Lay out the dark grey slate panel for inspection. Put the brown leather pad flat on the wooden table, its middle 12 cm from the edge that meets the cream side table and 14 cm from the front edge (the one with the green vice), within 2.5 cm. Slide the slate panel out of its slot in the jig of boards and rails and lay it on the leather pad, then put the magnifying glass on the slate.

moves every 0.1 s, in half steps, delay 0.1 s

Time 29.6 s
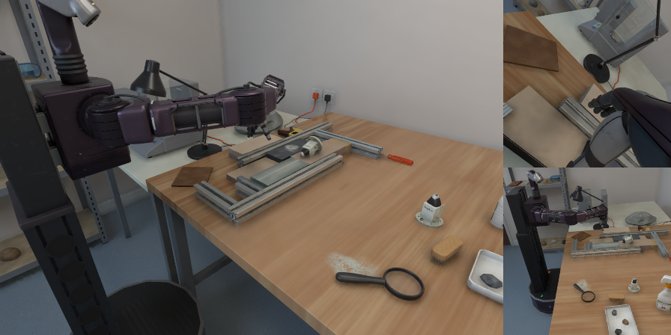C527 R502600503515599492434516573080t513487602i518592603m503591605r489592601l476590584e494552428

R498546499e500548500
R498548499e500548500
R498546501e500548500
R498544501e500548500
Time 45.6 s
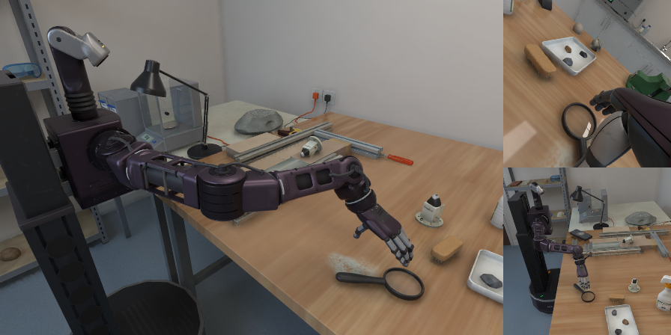C527 R570619376506599508576500436080t513483600i518596600m504596602r489597599l477593582e483570367

R538534460496502495500
Re515502529
R502500499
hold
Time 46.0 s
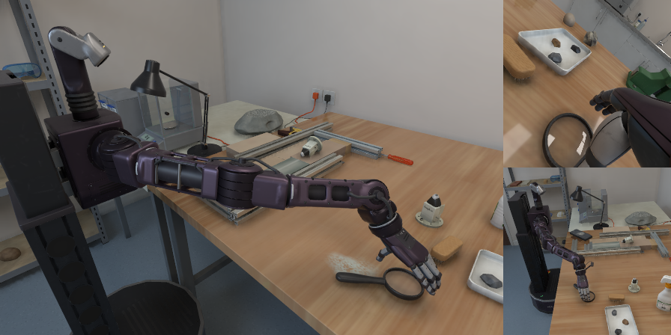C527 R579625366508599507574499433080t513483600i518596600m504596602r489597599l477593582e489573377

hold
hold
R496518499
R495536497
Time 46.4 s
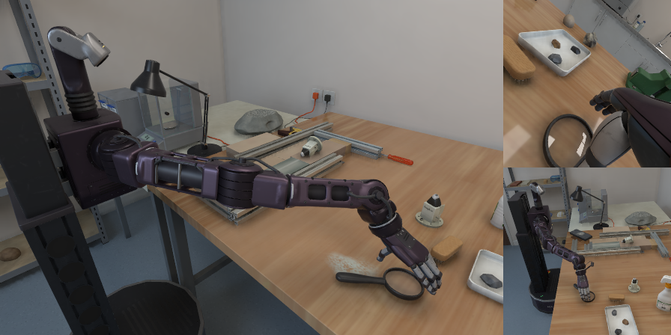C527 R579626367509599506574498433080t513483600i518596600m504596602r489597599l477593582e489574377

R496542499
R496534501
R496518501
R496506501
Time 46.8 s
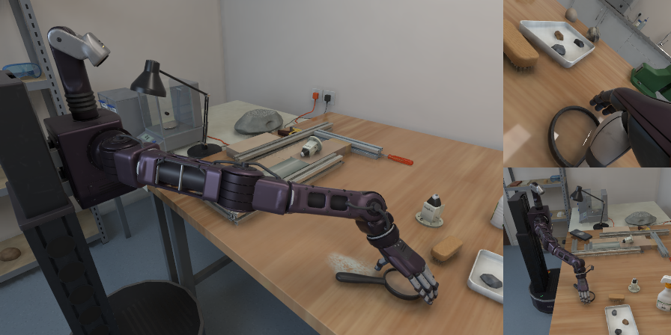C527 R579633366508599506574498433080t513483600i518596600m504596602r489597599l477593582e490577379

hold
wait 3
R496496501
R497496503
hold
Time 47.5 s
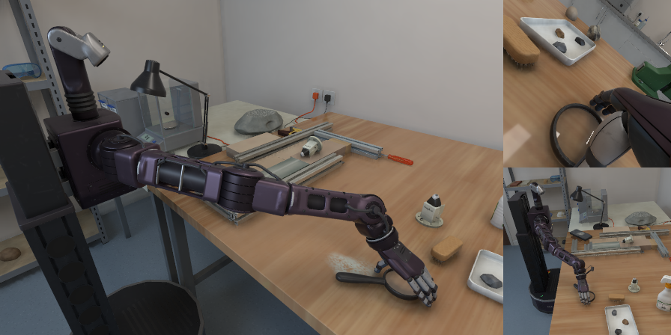C527 R579634366509599506574498433080t513483600i518596600m504596602r489597599l477593582e490577379

hold
Rt500511504i500489505m500487503r501488504l500487508
hold
Rt500511504i500489504r500489503l500488507
Rm500489501r500488501
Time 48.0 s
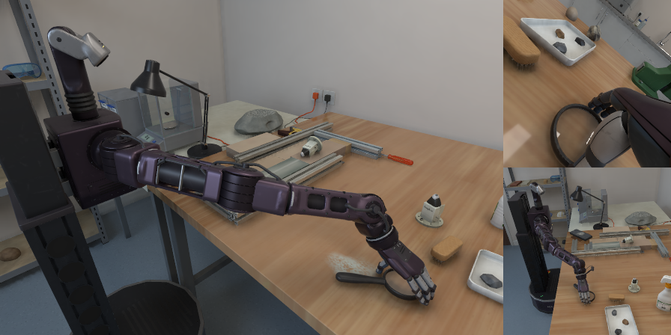C527 R579634366509599506574498433080t513490603i518589604m504587604r490588602l476584588e490577379

Rt500500499i500494502m500497501r500493500
R496498501t500515502i499487503m500494501
Rt501532501i499480502m500491500
Rt501538500i499478502m500490500
